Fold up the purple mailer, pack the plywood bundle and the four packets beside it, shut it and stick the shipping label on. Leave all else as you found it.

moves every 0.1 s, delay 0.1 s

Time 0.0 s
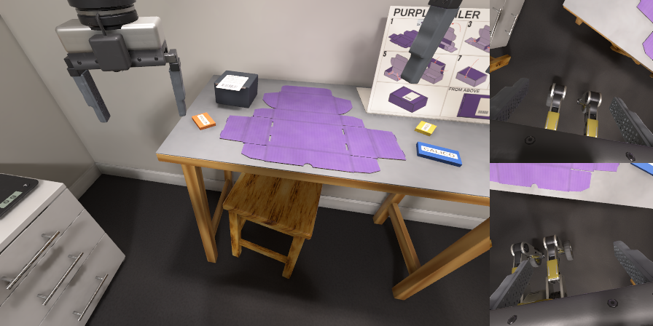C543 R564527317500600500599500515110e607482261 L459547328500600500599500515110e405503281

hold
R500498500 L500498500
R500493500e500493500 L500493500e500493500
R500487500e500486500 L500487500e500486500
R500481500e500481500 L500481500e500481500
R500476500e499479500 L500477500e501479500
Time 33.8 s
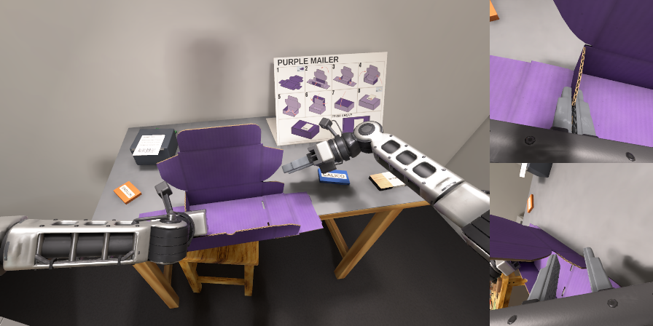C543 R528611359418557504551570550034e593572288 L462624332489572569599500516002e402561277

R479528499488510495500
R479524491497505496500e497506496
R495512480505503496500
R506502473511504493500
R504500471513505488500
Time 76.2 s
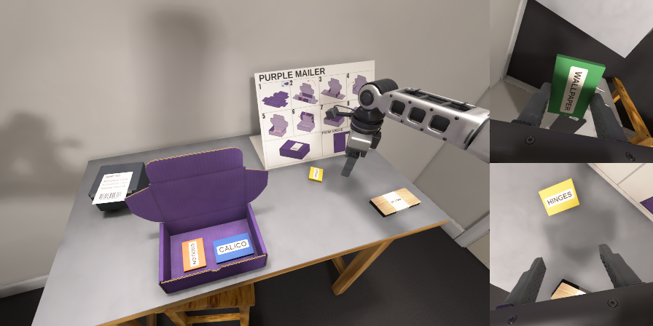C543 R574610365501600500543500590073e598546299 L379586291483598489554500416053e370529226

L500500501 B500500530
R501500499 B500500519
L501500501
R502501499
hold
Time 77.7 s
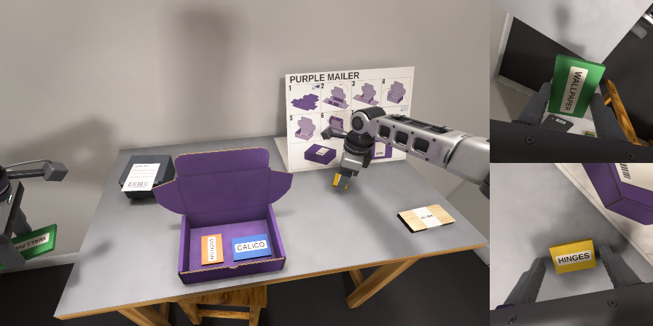C543 R574628364500600499543501590073e595554298 L409593295481598491543500410053e373529245

L559514506500507499500e518503547
L558514506500508500500e524506549
L558514506500508500500e531506550
L558513507500507499500e535508547
L558510509500506499500e539508544
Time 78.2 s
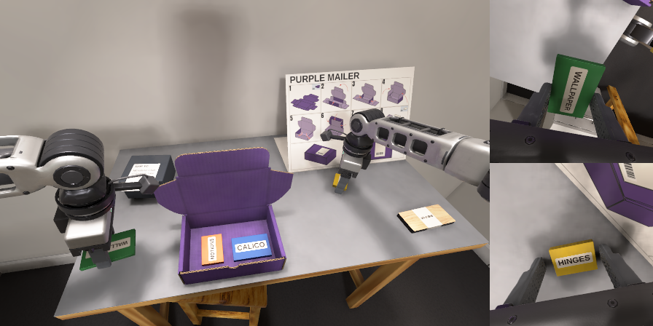C543 R574628364500600500543501591073e595554298 L441601298480598493530500405053e388531272

L558507511500506499500e544508541
L558504514501507500500e550506538
L557504515501507500500
L553507514500506499500
L545514512500505499500
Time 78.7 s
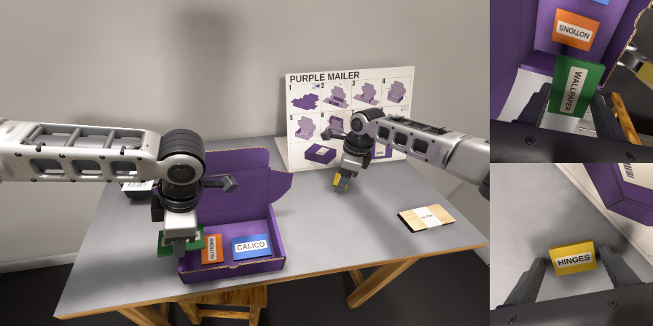C543 R574628364500600500543500590073e595554298 L472604305479598496519500402053e415536292

L529530508
L513543505
L503542502
L500532500e505515498
L499517500e502505499
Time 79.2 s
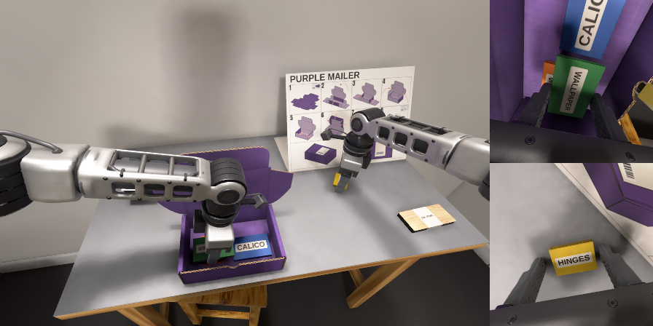C543 R574628364500600500543500590073e595554298 L481623307479598496516500401053e425547294

L499505501500501500500
L499500500
hold
R500500500500500500460 L499500500500500500512
R500500500500500500460
R500500500500500500460 L500500500
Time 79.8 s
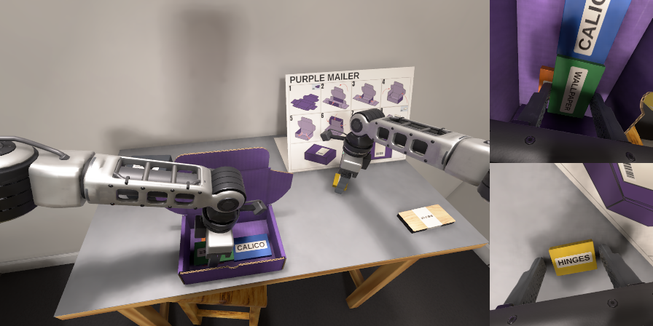C543 R574628364500600500543501590054e595554298 L481624308480598497515500401066e425547294

R500500500500500500490
R500496499500500500490 L500496500
R499475498500500500490 L499475500
R495455494500499500500 L497454499
R485458478500495500500 L486455496501500497500
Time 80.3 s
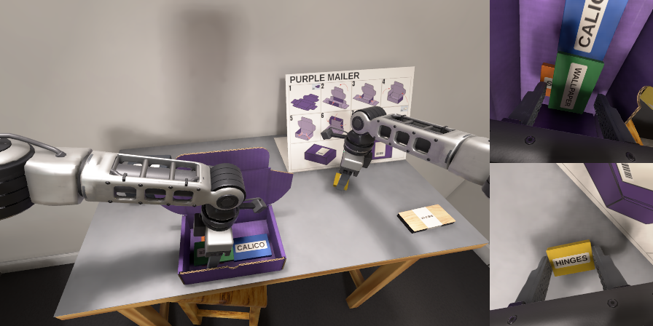C543 R573621363500600500542500591054e599550296 L480617308480598497515500401065e423542294

R475473463500491500500e522487486 L472468492501500495500
R468484454499489500500 L458482489501500492500
R464488449499488500500 L449492487501500491500
R463490447499488500500 L447496489501500490500e438492454
R463490447499488500500 L450495495501500489500
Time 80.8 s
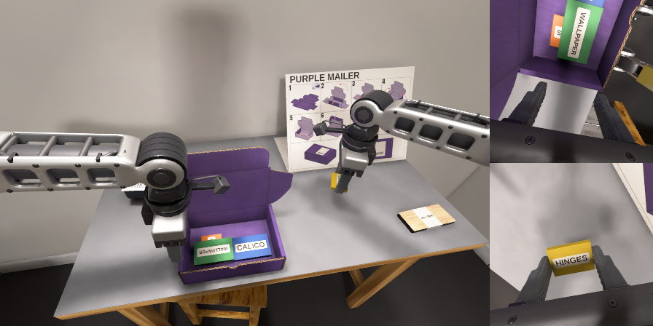C543 R558608341500600501525499597054e608546289 L460604302493600499515500401065e394535278

R463491448499488500500 L457491510501500489500
R462492450499488500500 L464487525502500488500
R457494458499488501500 L471484539502499487500
R451496468499488501500e472507524 L476482548502499487500
R445500481499489500500 L484481553502500487500
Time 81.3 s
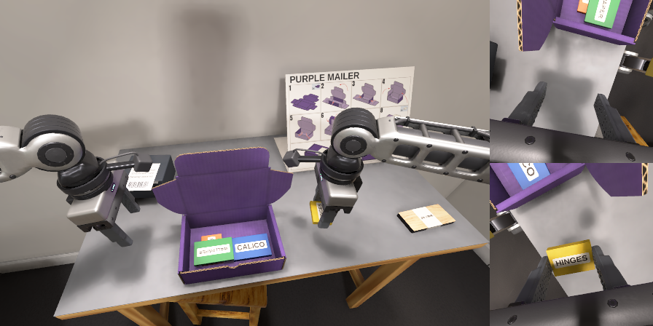C543 R536603316500600501503499600054e603548294 L440597315516599502516500401065e381533262

R440503490499490500500 L492480554502501487500
R441507495499491500500 L501480555502500487500
R447513497500492500500 L508480556503500486500e523501529
R464529498500495501500 L512480556503500486500e529500532
R481544499500498501500 L513480553503500488500
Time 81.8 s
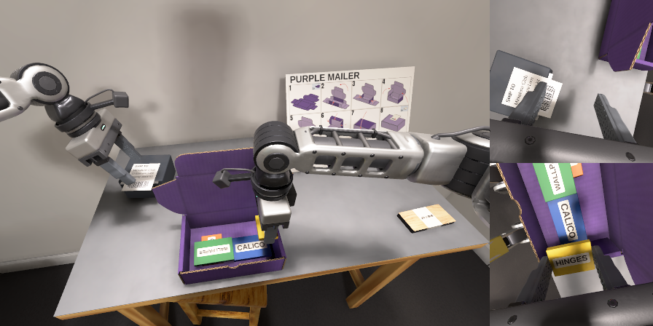C543 R506608312501600500486500599054e577556307 L438586345541591506515499401065e392534276

R494544500 L510488532502500493500
R499534500 L504497510
R501518499 L500500500
hold
R501501500
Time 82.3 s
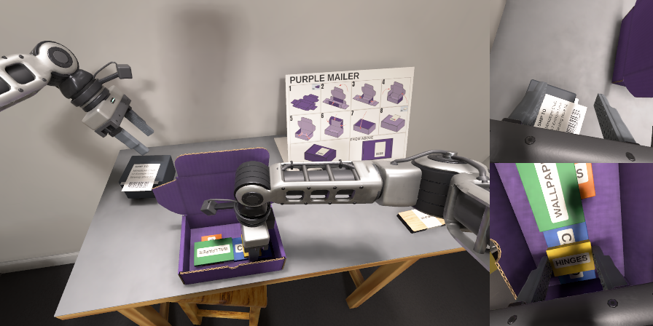C543 R503625311500600500485500599054e575562304 L441582356549587508515500401065e398535281

hold
R500500500500499500511
hold
hold
hold
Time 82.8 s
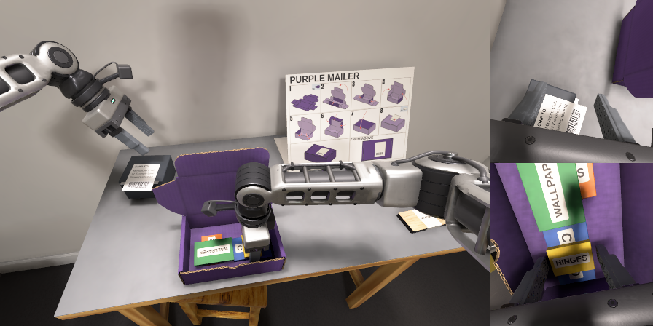C543 R503625311500600500484500599065e575562304 L441582356549587508516500401065e398535281

R500496500
R501474501
R504453501
R517454501
R532467501
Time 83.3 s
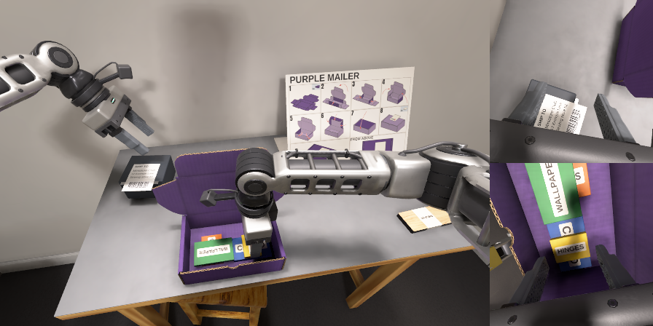C543 R505612312500600500484500599065e579556306 L441582356549587508516500401065e398535281

R548481503e545481486
R558492503500499500500
R562497504500498500500
R562499506
R562502508
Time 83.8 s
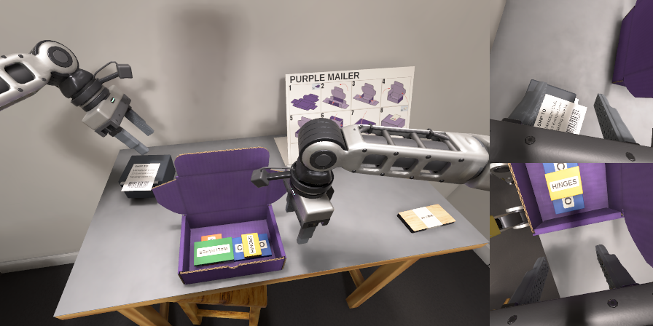C543 R534604313499600500482499598065e606547291 L441582356549587508515500401065e397535281

R562503511499499499500
R561504513
R561505514500499500500
R561506514
R561506514500499500500
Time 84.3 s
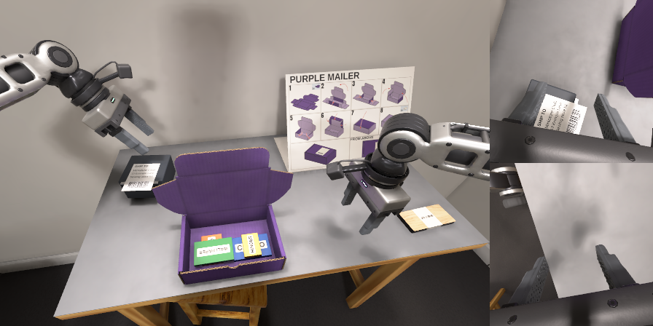C543 R568606320499600500481500598065e622539271 L441582356549587508516500401065e398535281

R560505515500498499500
R561505515
R561505514500499500500
R561505514501499500500
R561505514
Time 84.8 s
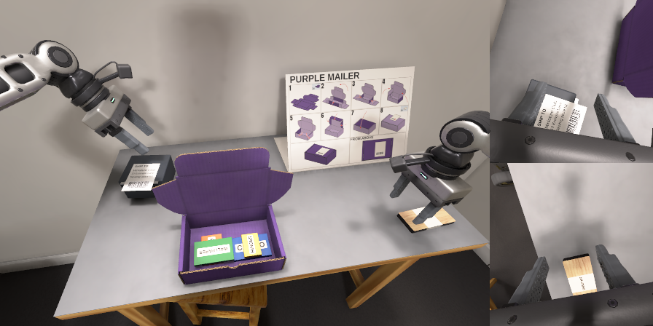C543 R601609328499600499479500598065e625535262 L441582356549587508516500401065e398535281

R557505513500499499500
R534503508
R510501503
L500500500
hold
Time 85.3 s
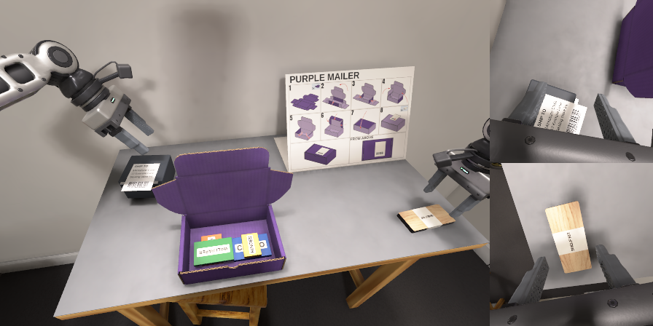C543 R620611332500600500478500597065e625536263 L441582356549587508516500401065e398535281

hold
hold
R501523498500500500509
R503545496
R502544497e496508509
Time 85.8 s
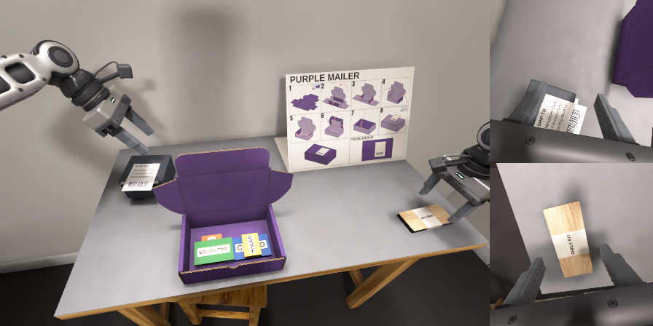C543 R621620332500600499478500597074e624538265 L441582356549587508515500401065e398535281

R501529499
R500513500
hold
hold
hold
R500500500500500500460
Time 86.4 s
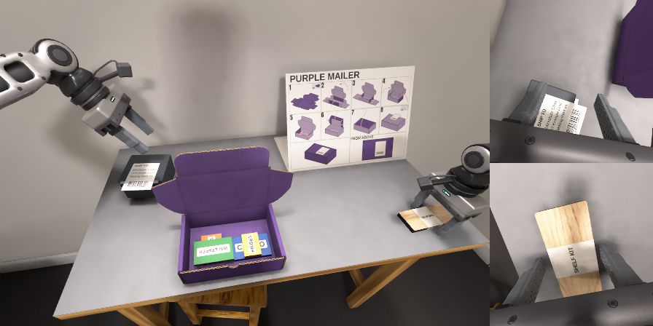C543 R621628331500600500478500597074e623539267 L441581356549587508516500401065e398535281

R500500500500500500460
R500500500500500500460
R500500500500500500490
R499487500500500500490
R497464500500500500490
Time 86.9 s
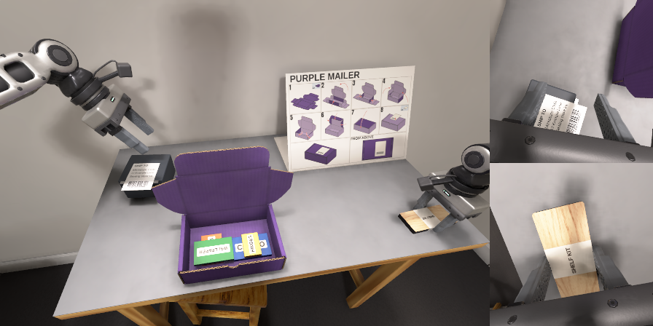C543 R621627331500600499478501597055e623539266 L441581356549587508516500401065e398535281

R486456498
R469468493
R455481490
R446489488500501500500
R442492487
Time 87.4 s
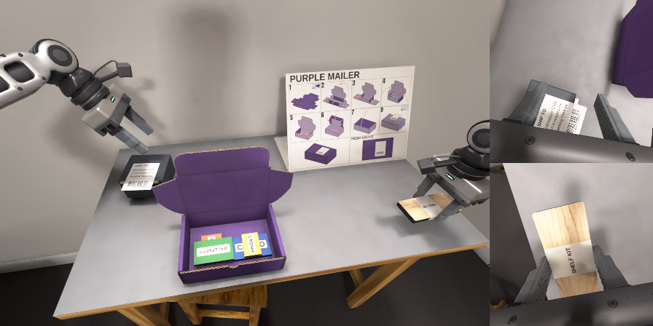C543 R606611328500600500478500598055e625534262 L441581356549587508515500401065e398535281

R441493487499501501500
R441493488499501501500
R442493488
R442492487500501500500
R442492487e485509529
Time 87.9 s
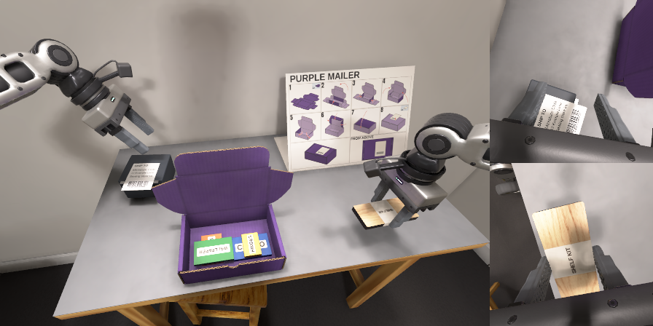C543 R574606321500600500480500598055e622539271 L441581356549587508515500401065e398535281

R442493488500501501500e480509533
R442493488500502501500
R442494488
R441495490500501500500
R441498492
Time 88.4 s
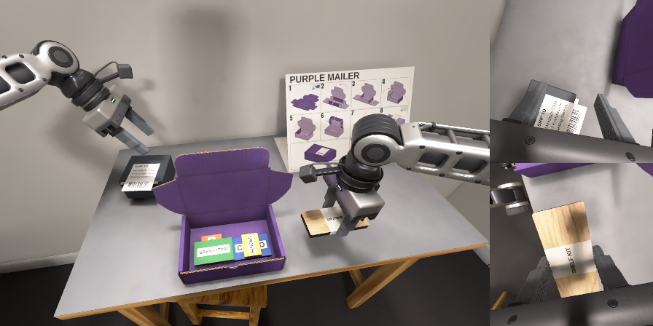C543 R541603314500600500482500598055e606546291 L441582356549587508515500401065e398535281

R441500494
R440501495500501500500e448511533
R440502495e445508528
R442503495500501501500
R444506496
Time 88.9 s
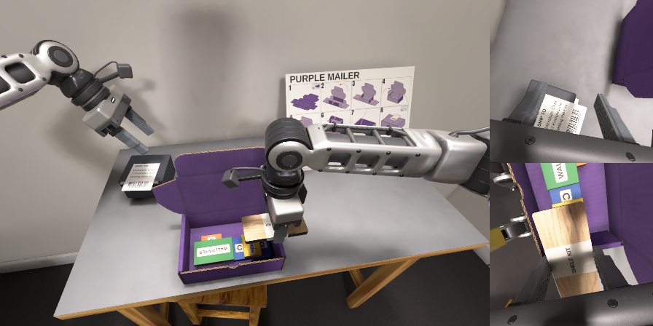C543 R509604311501600500484500599055e577552308 L441582356549587508516500401065e398535281

R456517497
R473533498
R488540499
R497536500
R501524500
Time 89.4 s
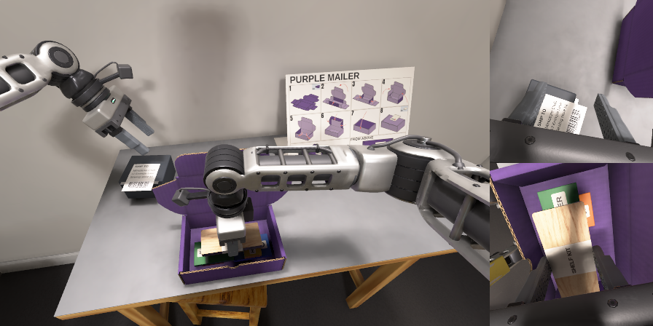C543 R492618309500600500484500599055e564561307 L441582356549587508516500401065e398535281

R501510500500500500500
R501502500
hold
hold
R501500500500500500511
hold
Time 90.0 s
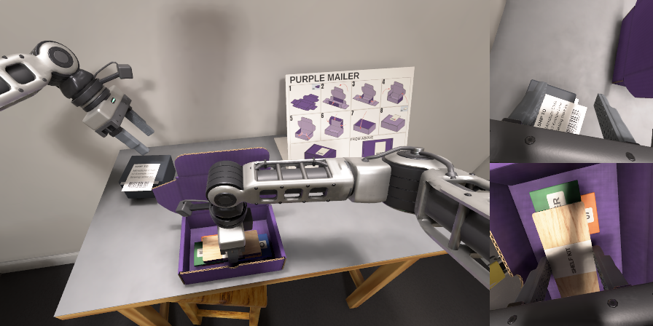C543 R492622309500600500484500599065e564562307 L441582356549587508516500401065e398535281

R500500500
hold
R500488500
R501465501
R510456501
R524466501e523481503
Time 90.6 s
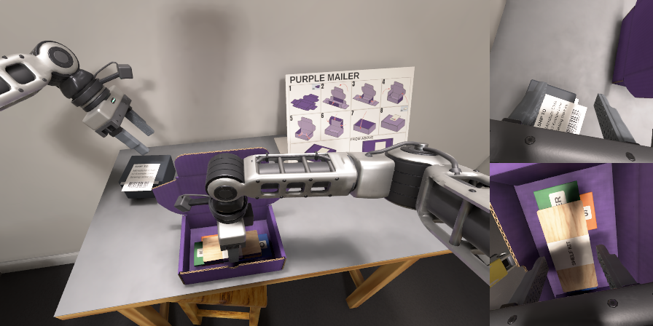C543 R493613310500600500484500599066e566557309 L441582356549587508516500401065e398535281

R539480503e537484497
R550490504
R555496504
R557498504
R557498504
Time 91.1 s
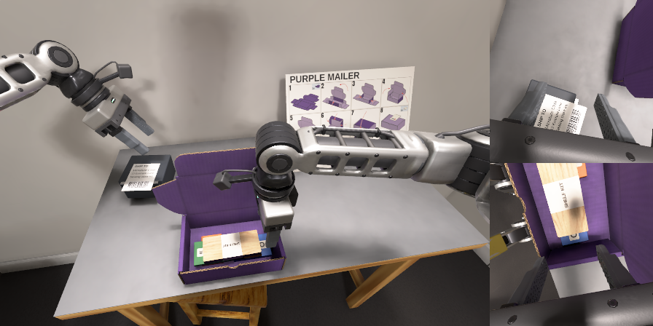C543 R517604312499600500484500599066e592550301 L441582356549587508515500401065e398535281

R557498504
R544499503
R520499502
hold
hold
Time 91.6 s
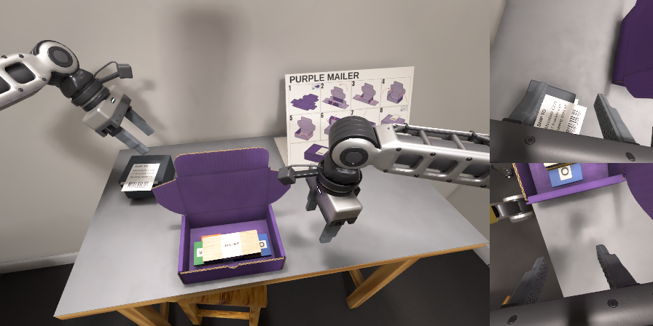C543 R538603313499600500484500599066e607546291 L441582356549587508516500401065e398535281

R500500500
B496500500
B484500500
R500500499 B469500500
B456500500
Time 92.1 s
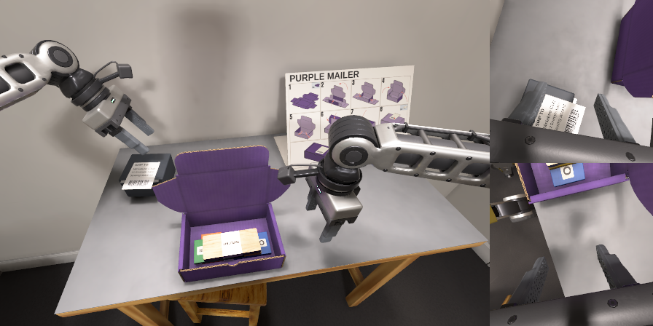C544 R538604313500600499484500599066e607546288 L441582356549587507515500401065e398535278

B448500500
B447500500
B452500500
B463500500
B478500500
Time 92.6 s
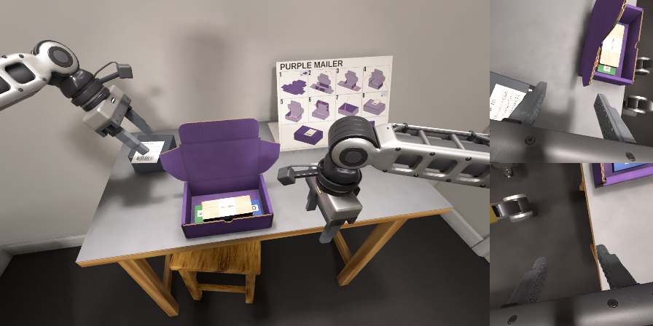C543 R538603313500600500484500599066e607546289 L441582356549587508516500401065e398535280

hold
hold
hold
hold
hold
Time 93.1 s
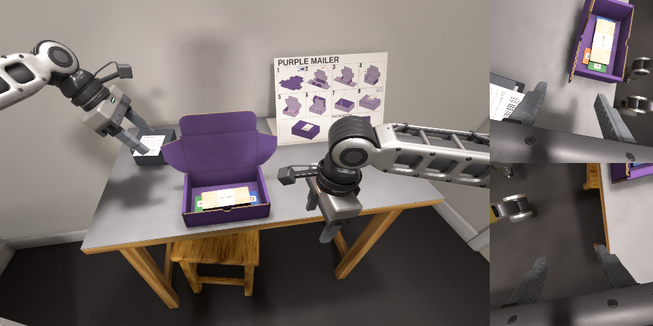C543 R538604313500600500484500599066e607546290 L441582356549587508516500401065e398535281

hold
R503493523499500506500 L500501500
R506485546498500511500 L501502499
R507481554498500513500 L501502499
R504481553498500514500
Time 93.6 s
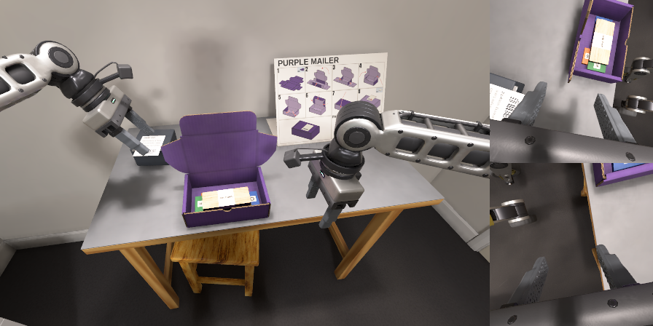C543 R540599326489599498484501599066e608544290 L442582356549587508515500401065e397535281

R498481552498500514500
R491481551498500514500
R482481550499500513500
R475481549499501513500
R471481548498501513500e459495528
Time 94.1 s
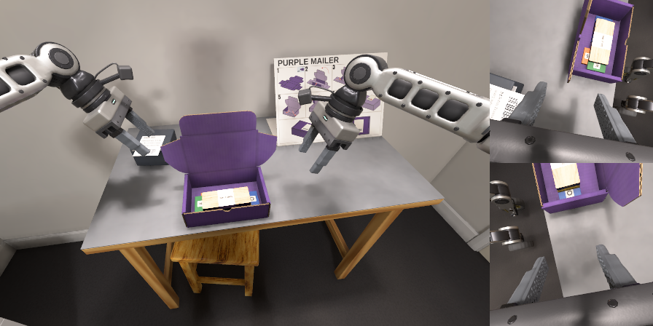C543 R535589354464593494484500599066e595545301 L442583356549587508516500401065e397535281

R473483545498500512500
R483489528500500507500
hold
R500500500501501500500
hold
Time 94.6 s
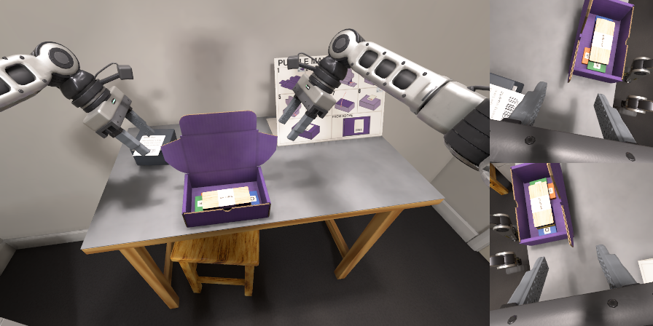C543 R526582369451587492484500599066e583542308 L442582356549587508516500401065e397535281

R499502500500500500474 L500502501499500500475
R496506501498501500500 L503506504498500500500
R493512501497503500500 L506512507498500499500
R490518500 L509518506498500499500
R488521498499501499500 L511521504499501500500
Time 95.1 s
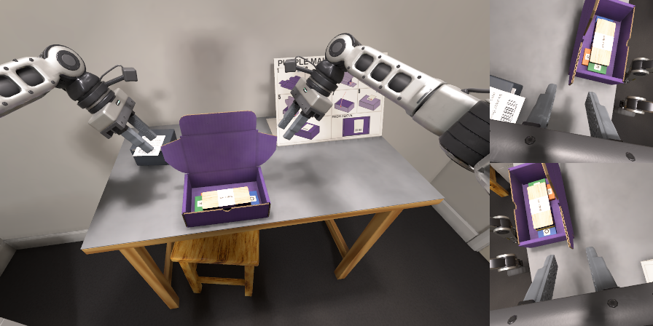C543 R524586369450586491487503599040e580545309 L443586358550586506516497401040e402537284

R487523497 L513523503
R488522498 L513522502
R492514499 L508514501
R497504500 L503504500
hold
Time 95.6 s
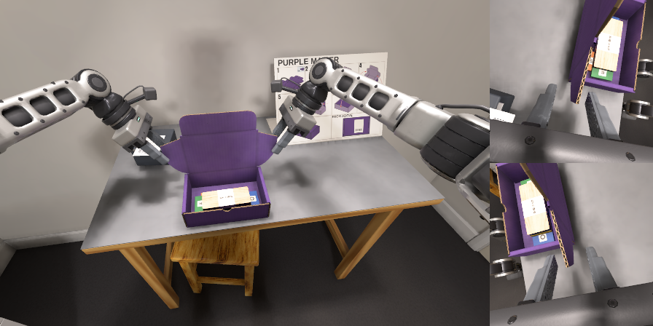C543 R518596368451587491487504599040e577549309 L449596359550587505515497401040e405542286

hold
R500500500500500500460 L500500500500500500460
hold
hold
hold
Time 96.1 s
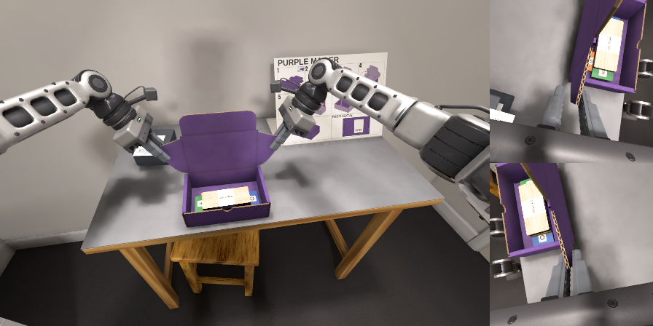C543 R518596368451587491487503599003e577549309 L449596359550587505515497401002e405542286

hold
hold
R500500499500502500500 L500500500500498500500
R499501495501513500500 L502501496501487501500
R499501490502524500500e535503484 L503501491502476501500e470494479
R498501487503528501500 L505501488503472501500
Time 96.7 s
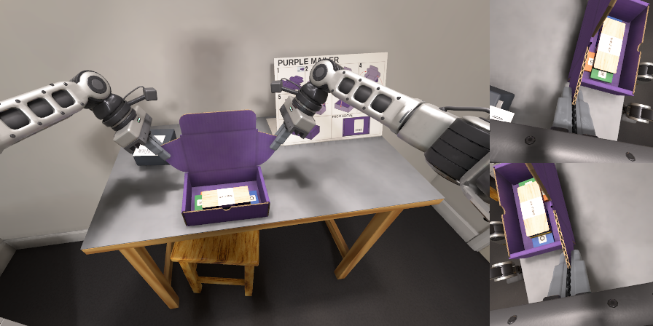C543 R518596367451587499501502600002e585550305 L449596358548587512528498404002e398541281

R497501487502529501500 L506501489502472500500
R495501488502529501500 L507501490502471499500
R494501489502529501500 L508501490502471499500
R493502489502528501500 L509502491502471499500
R493502490502528502500 L510502492502472499500
